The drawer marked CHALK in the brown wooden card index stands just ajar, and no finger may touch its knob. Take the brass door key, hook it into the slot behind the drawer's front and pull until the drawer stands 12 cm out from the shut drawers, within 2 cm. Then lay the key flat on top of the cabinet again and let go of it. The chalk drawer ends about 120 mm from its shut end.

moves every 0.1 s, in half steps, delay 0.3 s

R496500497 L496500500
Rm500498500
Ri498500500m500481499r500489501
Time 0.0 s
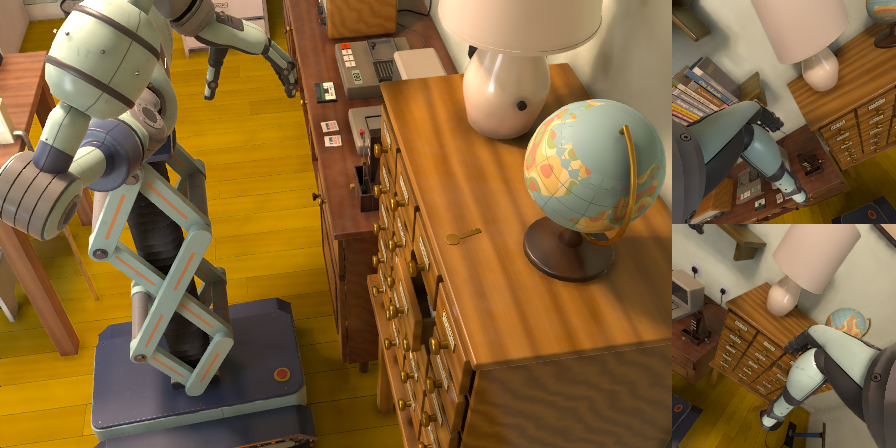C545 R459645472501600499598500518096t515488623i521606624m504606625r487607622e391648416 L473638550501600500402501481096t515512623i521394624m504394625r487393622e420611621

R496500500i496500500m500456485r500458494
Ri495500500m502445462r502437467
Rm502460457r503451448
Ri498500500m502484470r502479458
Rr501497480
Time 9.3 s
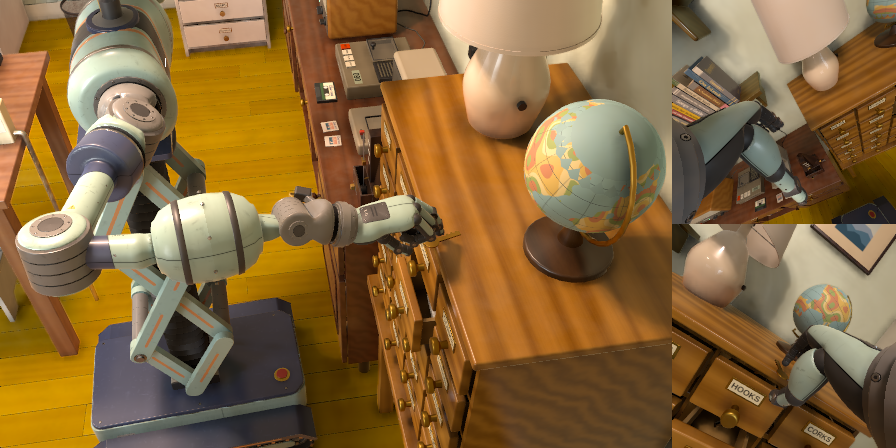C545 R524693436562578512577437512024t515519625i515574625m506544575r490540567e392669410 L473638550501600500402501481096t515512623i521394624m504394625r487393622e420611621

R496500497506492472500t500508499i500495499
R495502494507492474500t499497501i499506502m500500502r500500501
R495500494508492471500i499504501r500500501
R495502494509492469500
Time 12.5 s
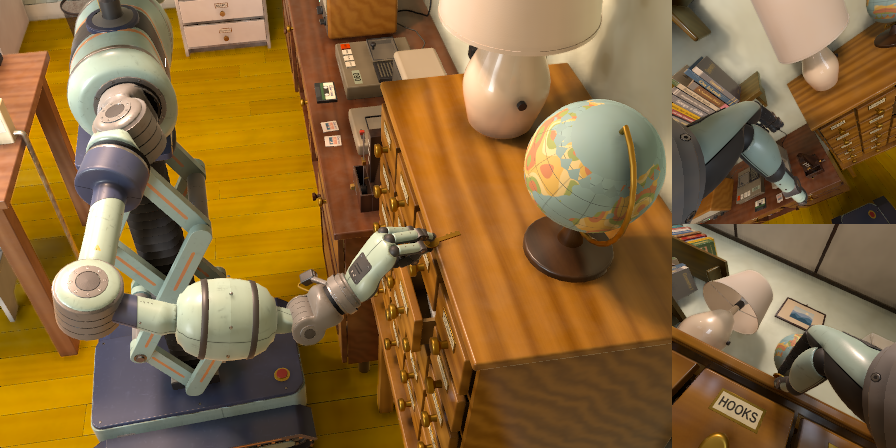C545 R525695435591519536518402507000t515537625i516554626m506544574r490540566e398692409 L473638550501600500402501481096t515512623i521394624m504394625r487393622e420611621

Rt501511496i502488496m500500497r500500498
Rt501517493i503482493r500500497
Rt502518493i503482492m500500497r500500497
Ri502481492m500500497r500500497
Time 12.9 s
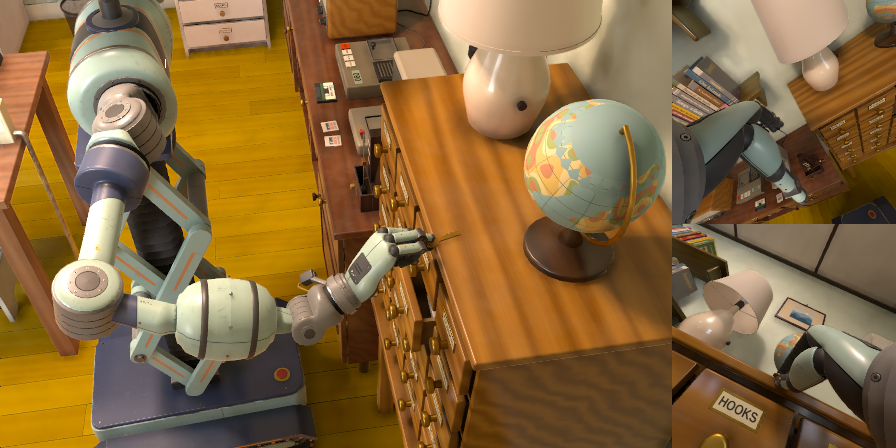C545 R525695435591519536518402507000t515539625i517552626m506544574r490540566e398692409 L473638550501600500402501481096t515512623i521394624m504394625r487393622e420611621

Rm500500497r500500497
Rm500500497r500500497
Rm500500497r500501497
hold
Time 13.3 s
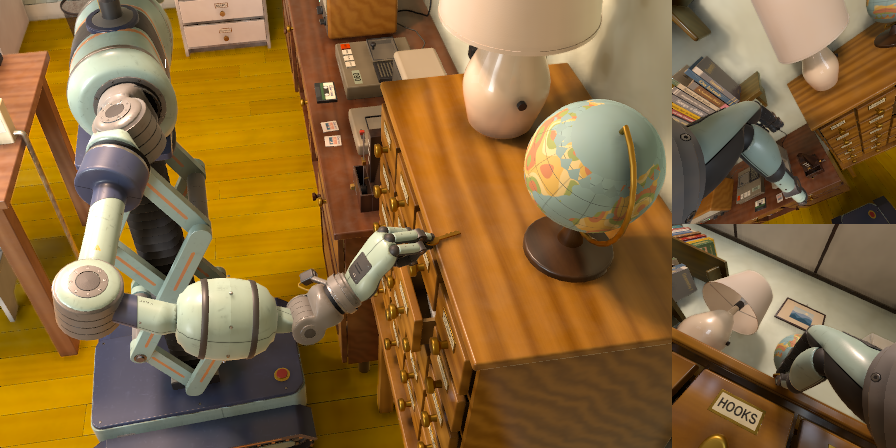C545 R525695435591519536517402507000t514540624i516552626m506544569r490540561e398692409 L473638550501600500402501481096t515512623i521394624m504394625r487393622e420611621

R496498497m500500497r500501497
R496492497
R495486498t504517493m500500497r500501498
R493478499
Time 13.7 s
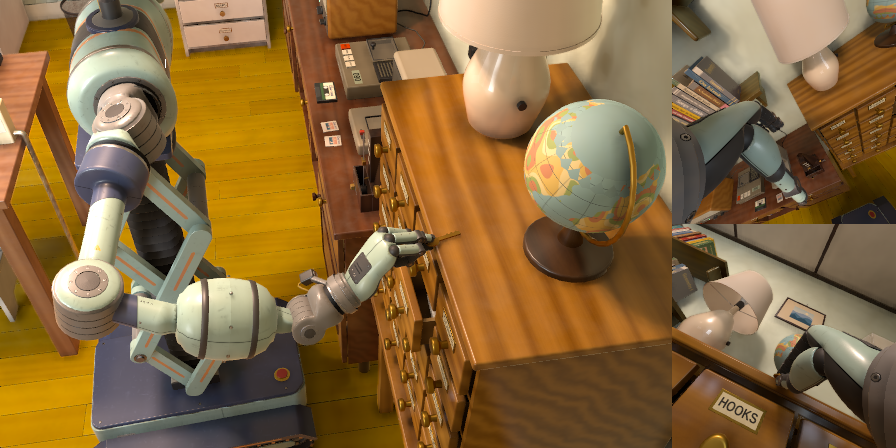C545 R525695435591519536518402507000t514540624i516552626m506544566r490541558e398692409 L473638550501600500402501481096t515512623i521394624m504394625r487393622e420611621

R488472499498500501500
R481470498499500503500t504517494i503483493m500501499r500501499
R470474497499502507500
R457480494498504510500
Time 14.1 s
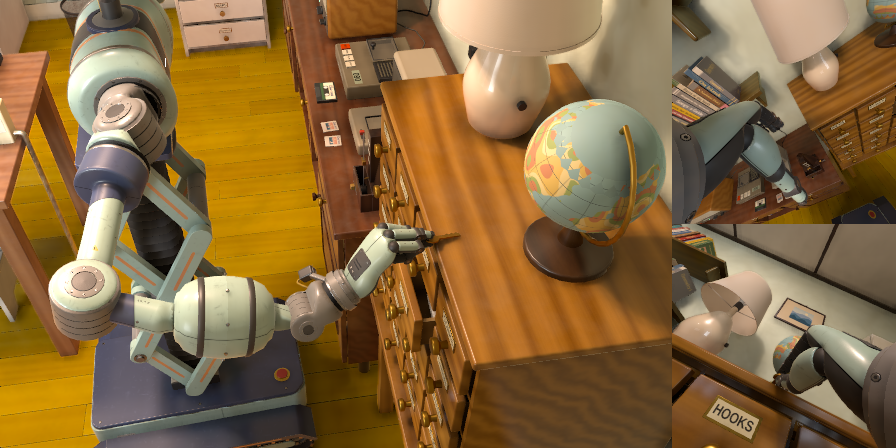C545 R525691435591520536518402508000t514540624i517551626m506544563r490542556e396692409 L473638550501600500402501481096t515512623i521394624m504394625r487393622e420611621

R450488494495504513500
R447498493495506516500i501482492
R454508494495508521500
R467518496494508523500
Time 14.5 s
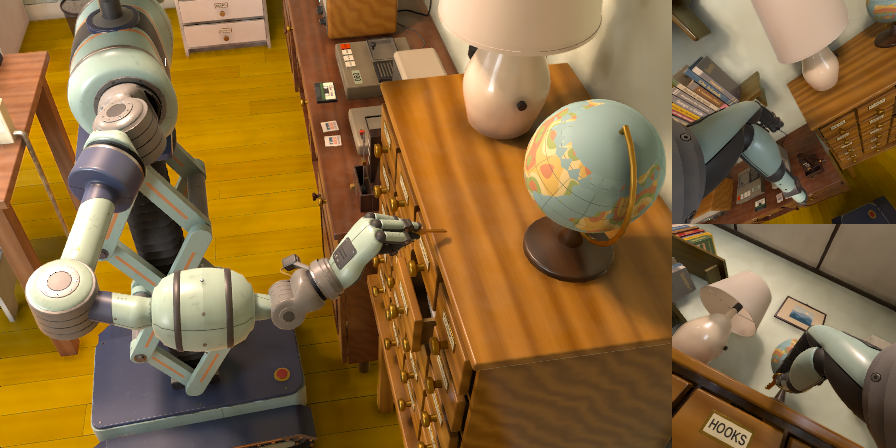C545 R516687434590528533527404509000t515540624i519552626m506545563r490543555e386691409 L473638550501600500402501481096t515512623i521394624m504394625r487393622e420611621

R482530500494508528500
R494542501493510530500
R502548499491512531500
R504548500489512532500t505516494
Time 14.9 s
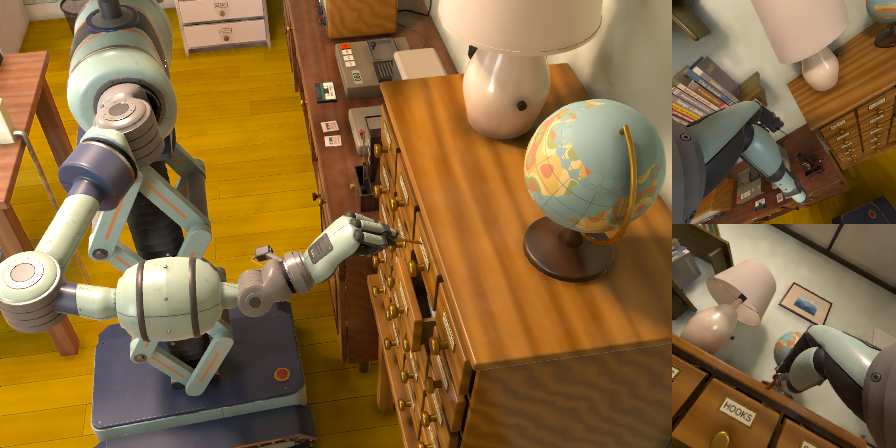C545 R510693434585546525545411511000t515540624i518551626m506545563r490543555e377688411 L473637550501600500402501481096t515512623i521394624m504394625r487393622e420611621

R508548503491510531500
R511550504493510530500e549520491
R514548502494510528500e558518491
R515540499493508521500e556518492
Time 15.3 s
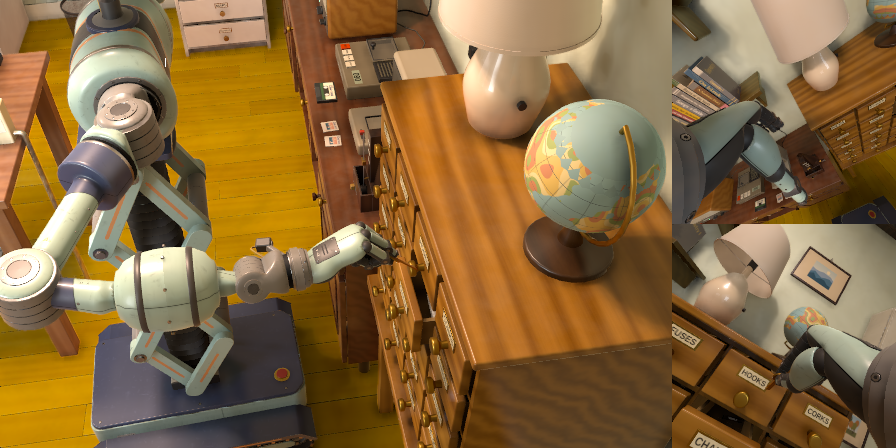C545 R512705434574566515565424512000t515540624i518551626m506545563r490543555e377689411 L473638550501600500402501481096t515512623i521394624m504394625r487393622e420611621

R513532500493506517500e555512493
R509522500495504512500
R502512499
R499504498
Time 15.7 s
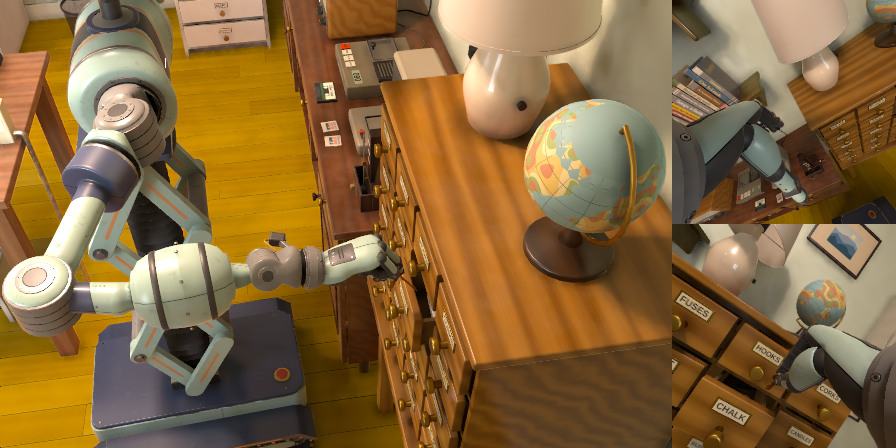C545 R515713434565576509575435511000t515540624i518551626m506545563r490543555e383691410 L473637550501600500402501481096t515512623i521394624m504394625r487393622e420611621

R496498497501500502500
hold
Rt506516493
hold
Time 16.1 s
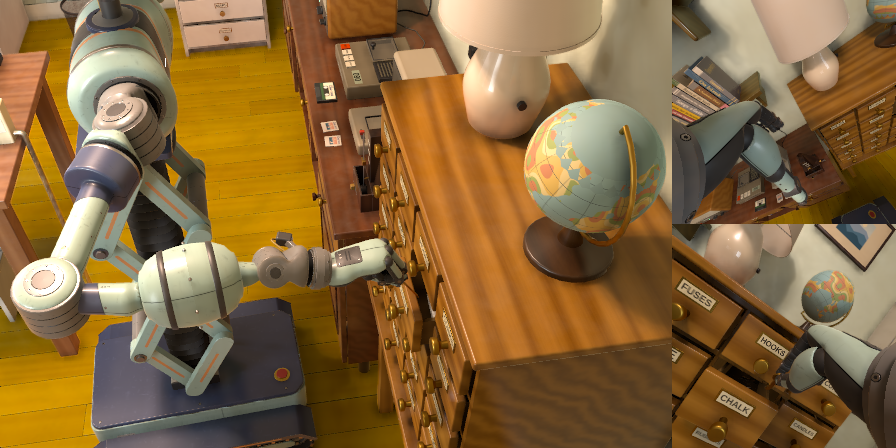C545 R516715434562578507577437510000t515540624i518551626m506545563r490543555e385691410 L473638550501600500402501481096t515512623i521394624m504394625r487393622e420611621

R497500499
R499502498501500497500
R501506497
R505512497502500495500
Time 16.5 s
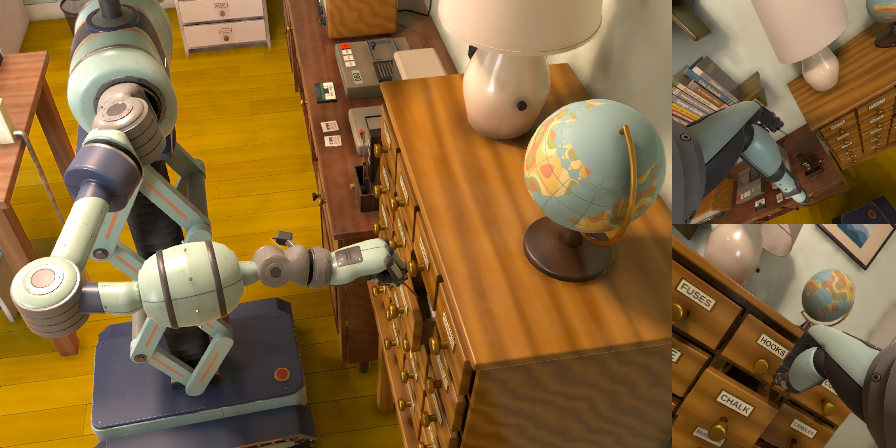C545 R516715434562578507577438510000t516540624i518551626m506545563r490543555e385691410 L473638550501600500402501481096t515512623i521394624m504394625r487393622e420611621

R508518498
R511520499
R511522499
R512522501
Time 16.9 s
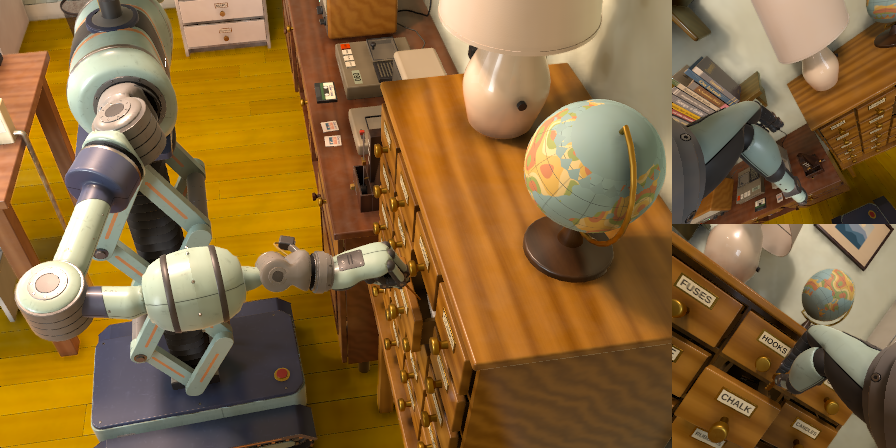C545 R518718434564576508576435510000t516540624i518551626m506545563r490543555e386695410 L473638550501600500402501481096t515512623i521394624m504394625r487393622e420611621

R510520502500500504500
R508516498498500510500
R504514498497502517500
R502510499496502524500
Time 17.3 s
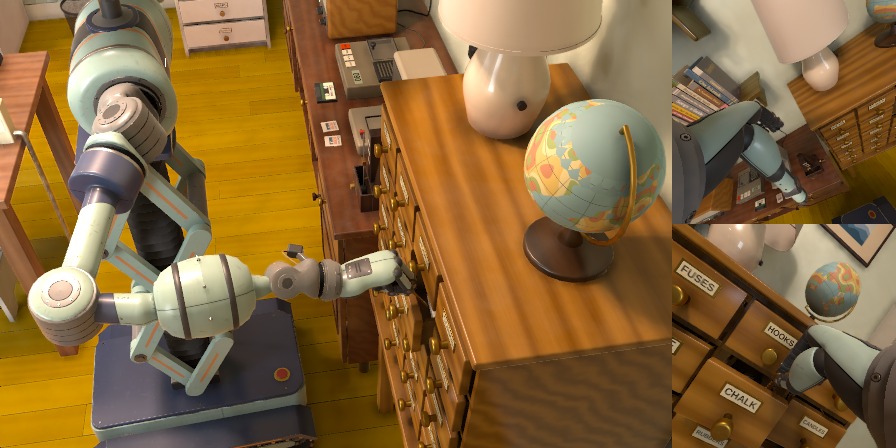C545 R521724435563578508577437510000t516540624i518551626m506545563r490543555e389697410 L473638550501600500402501481096t515512623i521394624m504394625r487393622e420611621

R499504498495500527500
R497502499497500526500
R495502498498500523500
R492502497497500517500
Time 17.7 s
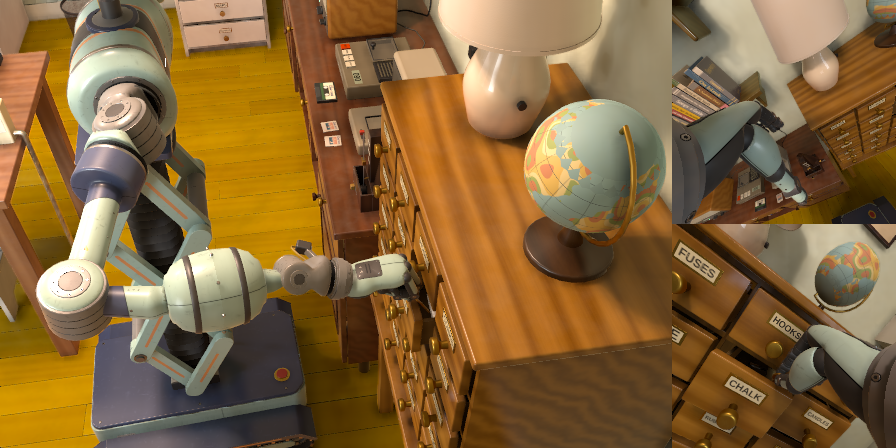C545 R522726435551586506585449511000t516540624i518552626m506545563r490543555e395689409 L473638550501600500402501481096t515512623i521394624m504394625r487393622e420611621

R493500499498500510500
R495500498
hold
Rt506517494
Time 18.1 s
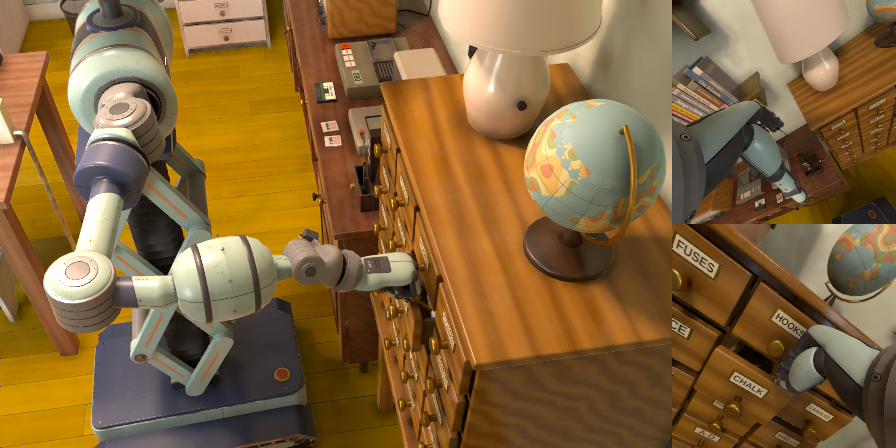C545 R521726435540591505591460511000t517540624i518552626m506545563r490543555e398687408 L473638550501600500402501481096t515512623i521394624m504394625r487393622e420611621

hold
R494502496499500503500
R491502495499500507500
R491502495498500514500
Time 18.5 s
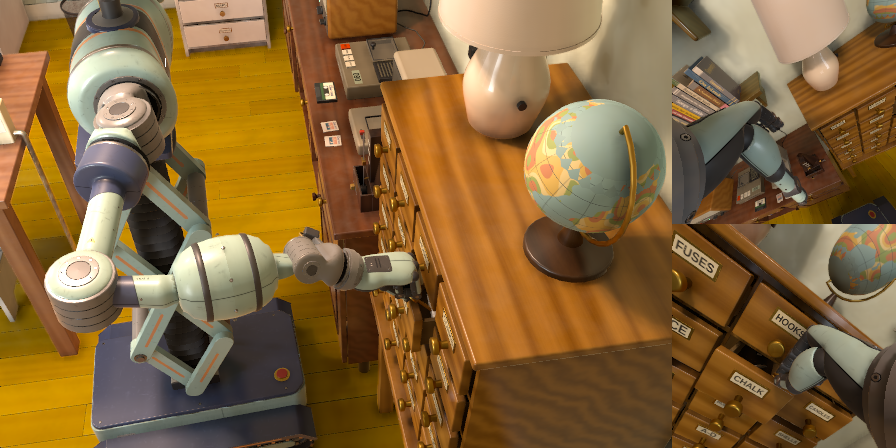C545 R521726435540592505591460511000t517539624i518552626m506545563r490543555e398687408 L473638550501600500402501481096t515512623i521394624m504394625r487393622e420611621

R487502495497500521500
R481502494495500527500
R476502492495500529500
R469504491495500529500
